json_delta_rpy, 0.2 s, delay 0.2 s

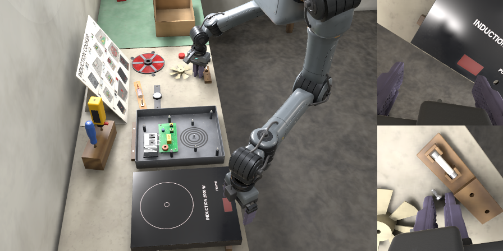R 129 -382 794, 0 0 -100, -70 71 0, 15. L 280 400 935, 0 0 -100, 17 -98 0, 94. Base. Camera 596 902 1900, -21 -65 -73, -95 31 0

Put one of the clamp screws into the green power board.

{"right": {"grip": 0.10}}
